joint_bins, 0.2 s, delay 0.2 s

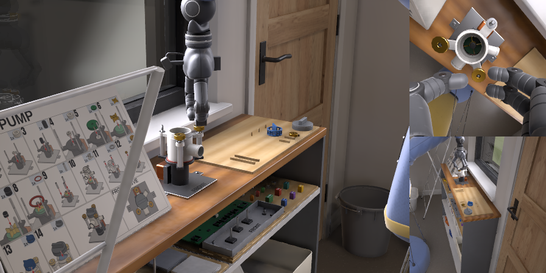R joints 124 5 -107 107 -66 29 -118, 614 167 1012, 0 0 -100, 65 -76 0, 28, tips 0 -27 159, 15 24 160, -15 24 160. Torso joints 579. Camera -175 1274 1427, 54 -78 -32, -82 -57 0

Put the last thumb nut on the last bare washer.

129 139 127 138 128 125 133 49 128 128 128 128 128 128 128 128 128 128
